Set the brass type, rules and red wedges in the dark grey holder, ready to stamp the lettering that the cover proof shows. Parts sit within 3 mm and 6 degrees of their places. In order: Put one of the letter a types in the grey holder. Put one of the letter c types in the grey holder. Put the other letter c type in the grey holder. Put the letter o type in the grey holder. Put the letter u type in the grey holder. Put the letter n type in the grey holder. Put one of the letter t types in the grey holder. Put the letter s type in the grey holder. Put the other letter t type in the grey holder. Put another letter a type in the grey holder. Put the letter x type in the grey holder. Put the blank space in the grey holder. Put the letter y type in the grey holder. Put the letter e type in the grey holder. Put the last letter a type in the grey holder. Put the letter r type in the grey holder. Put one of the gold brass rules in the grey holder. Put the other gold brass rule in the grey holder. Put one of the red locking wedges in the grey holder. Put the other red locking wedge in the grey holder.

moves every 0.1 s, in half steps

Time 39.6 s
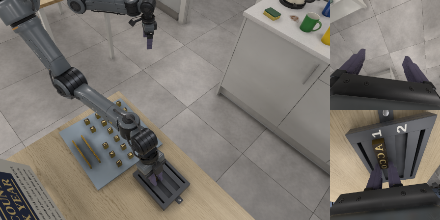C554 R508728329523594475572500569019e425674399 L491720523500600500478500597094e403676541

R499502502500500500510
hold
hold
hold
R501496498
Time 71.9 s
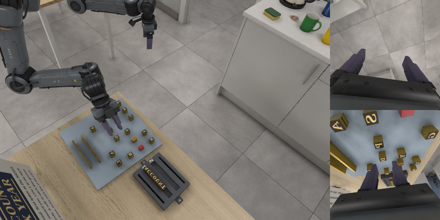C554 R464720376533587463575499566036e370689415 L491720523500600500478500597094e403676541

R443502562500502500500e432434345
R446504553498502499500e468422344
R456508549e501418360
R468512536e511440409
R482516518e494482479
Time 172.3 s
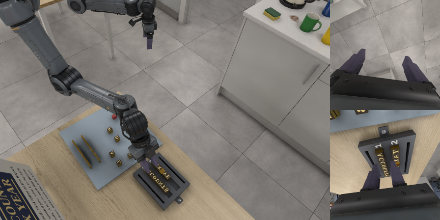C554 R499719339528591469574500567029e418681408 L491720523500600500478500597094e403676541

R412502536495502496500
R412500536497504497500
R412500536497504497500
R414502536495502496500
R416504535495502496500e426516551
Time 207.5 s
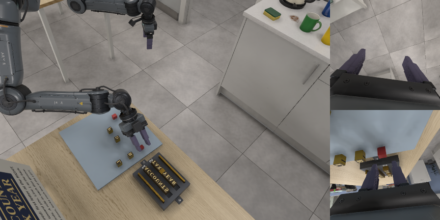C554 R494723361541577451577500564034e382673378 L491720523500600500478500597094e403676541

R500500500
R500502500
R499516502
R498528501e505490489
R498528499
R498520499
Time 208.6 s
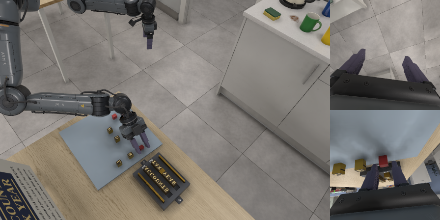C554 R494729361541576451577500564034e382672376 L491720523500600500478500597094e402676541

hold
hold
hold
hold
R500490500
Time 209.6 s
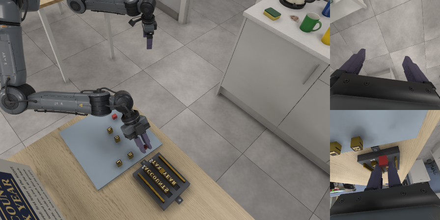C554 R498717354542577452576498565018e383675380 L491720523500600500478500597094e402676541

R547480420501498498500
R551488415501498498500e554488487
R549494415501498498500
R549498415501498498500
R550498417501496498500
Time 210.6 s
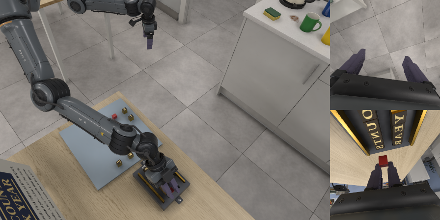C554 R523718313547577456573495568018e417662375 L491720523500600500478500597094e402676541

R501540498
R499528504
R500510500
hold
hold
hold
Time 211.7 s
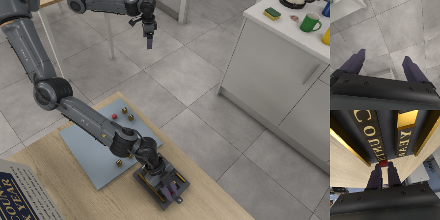C554 R523725313547577456573495569018e418662376 L491720523500600500478500597094e403676541

R498508499494500505500
R501506502494500505500
R501508502
R502508501499500502500
hold
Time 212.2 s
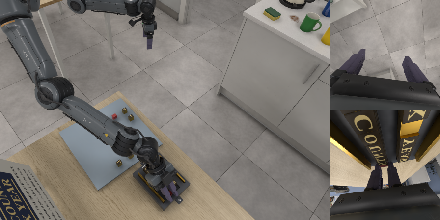C554 R523727313545576453573500569018e420662377 L491720523500600500478500597094e403676541

hold
hold
R498504501500500500510
hold
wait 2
R500500500
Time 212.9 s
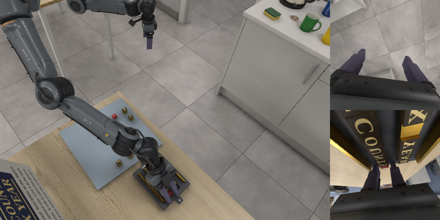C554 R522727314544577453573500569028e420662377 L491720523500600500478500597094e403676541

hold
R500496500
R500484500
R497472503
R484468524
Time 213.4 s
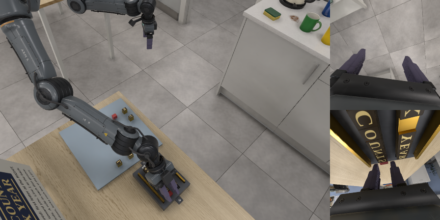C554 R522724314544577453573500569028e418662376 L491720523500600500478500597094e403676541

R466474548
R452486569500502500500e424536502
R444494581500502500507e419536507
R440500586
R440502586500502500500
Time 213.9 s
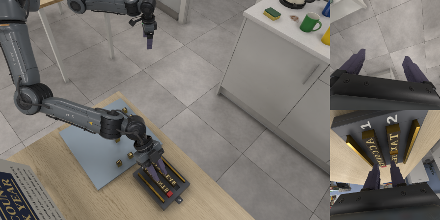C554 R509720332544576453573500568028e397672377 L491720523500600500478500597094e403676541

R440502586
R440502586
R440502586502502501500
R440502588e440496498
R442502587500502500500e444484485
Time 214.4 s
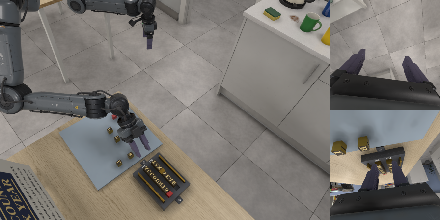C554 R492719356543577453574500567035e378675380 L491720523500600500478500597094e403676541

R441502584e453476475
R440502586e465464462
R440502586500502500500
R442500587
R443500585
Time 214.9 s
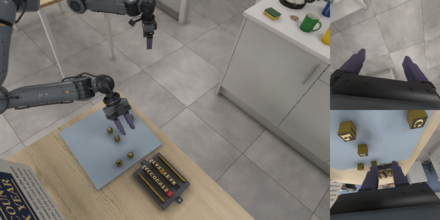C554 R476719380543576452575499566035e372662367 L491720523500600500478500597094e403676541

R443502583501502502500
R447504578
R457506566500502500500
R467510546
R482514526
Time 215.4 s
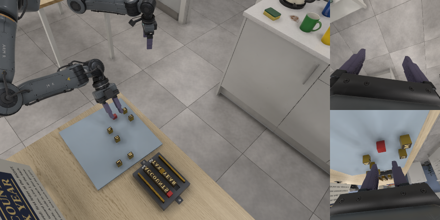C554 R462721398542576451576500565035e391647356 L491720523500600500478500597094e403676541

R493516510
hold
hold
hold
R500516500
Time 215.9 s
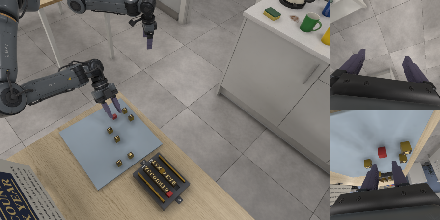C554 R461723399542577451576500565035e393647356 L491720523500600500478500597094e403676541

R500532500500502500500
R502530501
R502520501
R500510500
R498504499
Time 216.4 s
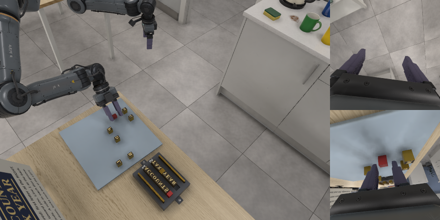C554 R462729399541576451577500564035e395648357 L491720523500600500478500597094e403676541

hold
R500500500500500500475
hold
hold
hold
hold
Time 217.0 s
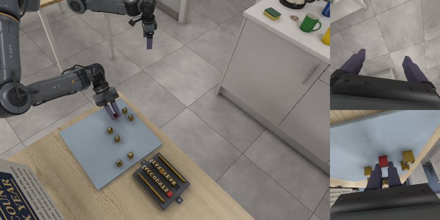C554 R461729399541576451577500564019e395648357 L491720523500600500478500597094e403676541

hold
R500498500
R500486500
R503470497
R512456487
R525448472500498500500
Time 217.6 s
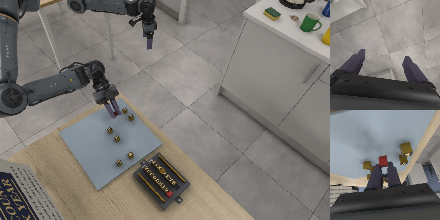C554 R463723398541577451577500564018e391649357 L491720523500600500478500597094e403676541

R542456452501498498500
R558468434
R565482424
R568492420501498498500
R571496419e488570574
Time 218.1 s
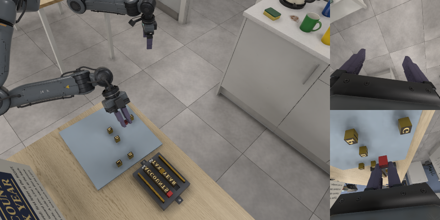C554 R476716383542577452576499565018e371667372 L491720523500600500478500597094e402676541

R570498421e517552560
R570496421499498498500e537544551
R569500425501498498500e548536542
R567500424501498498500e559520524
R570496423501498498500e567508512
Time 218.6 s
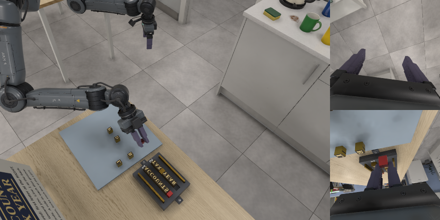C554 R496716359543577453575498566018e381678385 L491720523500600500478500597094e402676541

R571496424501498498500e572500503
R571496425501498498500e575490496
R570496423501498498500e576480490
R570496423501498496500e578472484
R571496424501498496500
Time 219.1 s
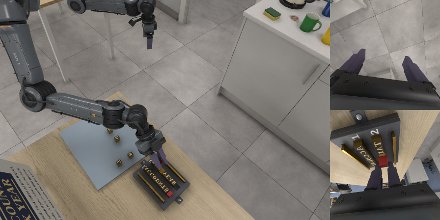C554 R514716337545577454574496567018e402675384 L491720523500600500478500597094e402676541

R571496425501498498500
R568496427
R560498433501498498500
R537516461
R512536487501498498500
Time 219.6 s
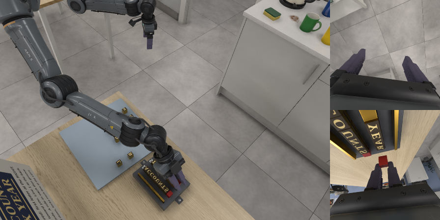C554 R530718320547577456573495568018e422663381 L491720522500600500478500597094e402676541

R502536501
R501520502
hold
hold
R500500500
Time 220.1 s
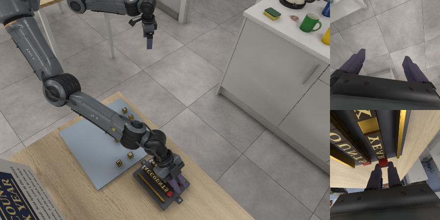C554 R530723320547576456572494569018e424663382 L491720523500600500478500597094e402676541

hold
hold
R500504500
R500508500
R498510501499500502500
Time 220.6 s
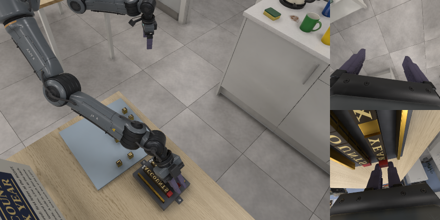C554 R530724320547576456572494569018e424663382 L491720523500600500478500597094e403676541

R496508501497500503500
R498508499494500505500
R499508502494500505500
R501508502497500503500
R501510502
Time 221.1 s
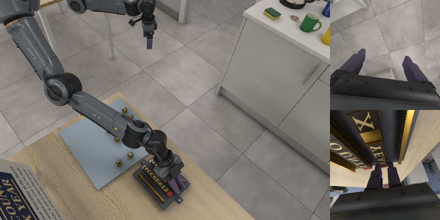C554 R530727321545576454572499569018e425662382 L491720523500600500478500597094e403676541

R500506500
hold
hold
R500500500
hold
hold
hold
R500500500500500500510
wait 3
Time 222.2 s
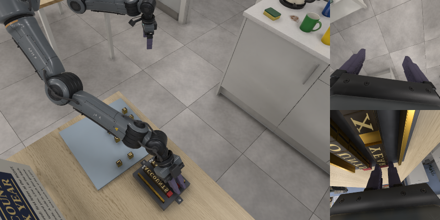C554 R530727320545577454572500569026e426662382 L491720523500600500478500597094e403676541

hold
hold
R500496500
R498484501
R495470503
R489450507
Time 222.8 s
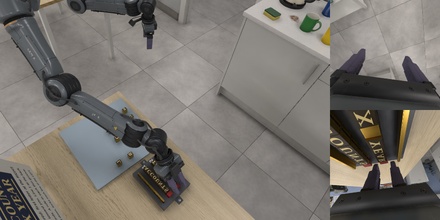C554 R529724321545576454572500569028e423663382 L491720523500600500478500597094e403676541

R478436516
R457440533
R435454549499500502540
R421476560499500502540
R416492562500500500540
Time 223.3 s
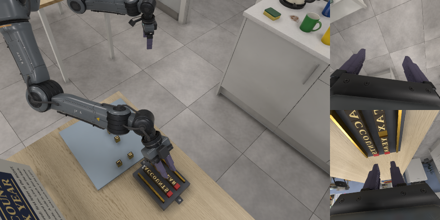C554 R516709331544576453572500569032e405673382 L491720523500600500478500597094e403676541

R414500564502500501540
R414502564502500501540
R416502564500500500533
R418502563
R429504554
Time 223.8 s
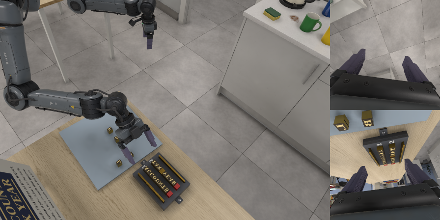C554 R494709347545576453572500569094e380681389 L491720523500600500478500597094e403676541

R445504542
R462502528e460496502
R478502518
R489500507
R497500503
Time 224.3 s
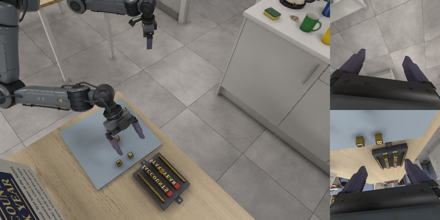C554 R483709355545576453572500569094e370680390 L491720523500600500478500597094e403676541

hold
hold
hold
hold
hold
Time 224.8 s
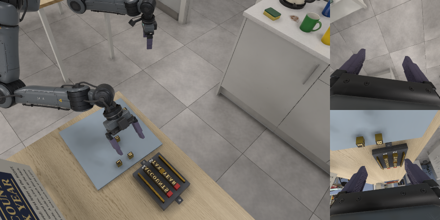C554 R483709355545577454572500569094e370680390 L491720523500600500478500597094e403676541

hold
hold
hold
hold
hold
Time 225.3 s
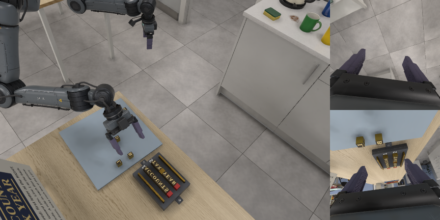C554 R483709355545577454572500569094e370680390 L491720523500600500478500597094e402676541

done
